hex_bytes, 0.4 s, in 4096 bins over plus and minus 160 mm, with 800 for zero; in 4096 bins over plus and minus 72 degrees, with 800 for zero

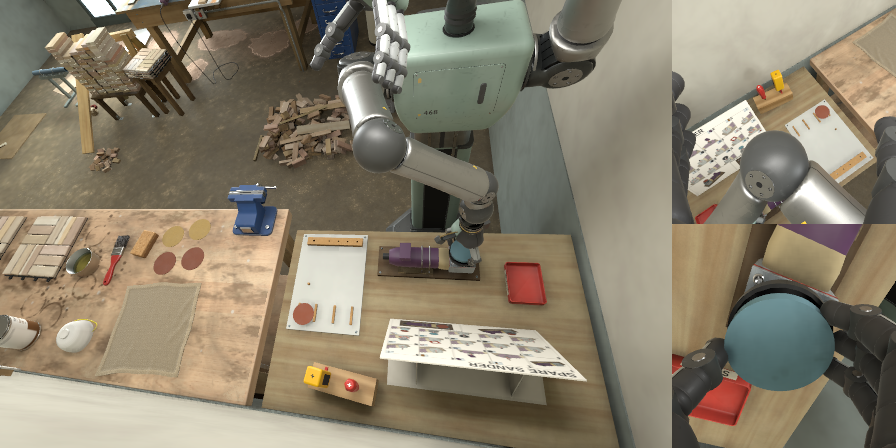R 191 973 426, -1 100 -1, -32 0 95, 70, tips 0 -47 145, 23 33 147, 0 40 147, -23 34 147. L -43 313 443, -47 61 -64, -73 15 67, 126, tips 0 76 145, 23 -74 147, 0 -74 147, -23 -74 147. Base. Camera 1087, -18 85 49, 98 21 0

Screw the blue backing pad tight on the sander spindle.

7F07E57FC8007FAA4B91D80081F7FA8007D37F78007DC7FB8007DC7F6800800800800800800000800800800800800800800800800800800800800800800
